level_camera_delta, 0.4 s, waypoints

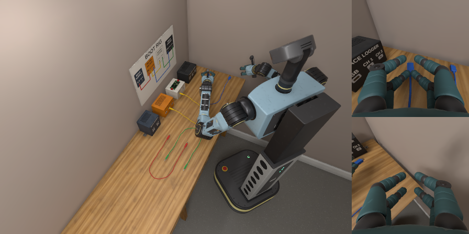R 400 990 1111, -27 62 74, 94 0 34, 16, tips 19 -16 131, 19 16 131, -19 16 131, -19 -16 131. L 154 1040 1136, 15 31 94, 99 -1 -16, 14, tips 19 15 131, 19 -15 131, -19 -7 131, -19 9 132. Base. Camera 1945, -7 80 59, 100 8 0

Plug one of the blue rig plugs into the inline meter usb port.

R500500500500500500501t500500501i500500500m500500500r500500500 L442494420493459500499t500500500i500500500m500515492r500488495 B500500500
